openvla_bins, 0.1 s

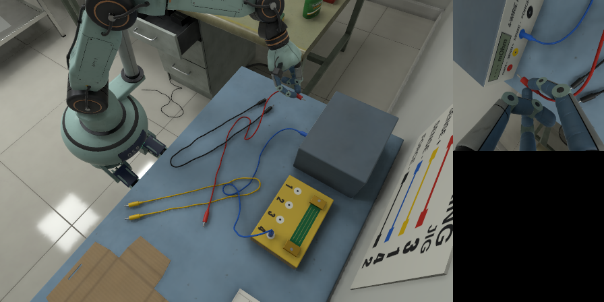R 202 -174 810, 44 71 55, -60 -23 77, 16, tips 0 28 101, 9 2 146, -10 3 147. Base. Camera 744, -6 -49 -87

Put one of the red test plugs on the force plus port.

139 134 137 127 126 122 2 128 128 128 128 128 128 128 128 128 128 128 128
